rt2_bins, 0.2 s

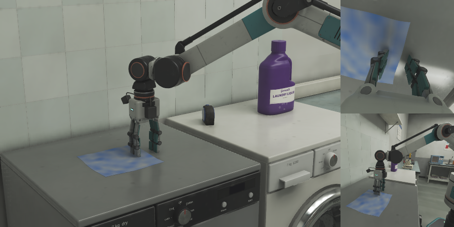R 808 -271 20, 1 1 -100, -73 -69 -2, 56. Camera 479 1189 552, 16 -95 -27, -99 -16 -1

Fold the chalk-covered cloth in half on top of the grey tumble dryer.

0 130 130 126 128 128 127 162
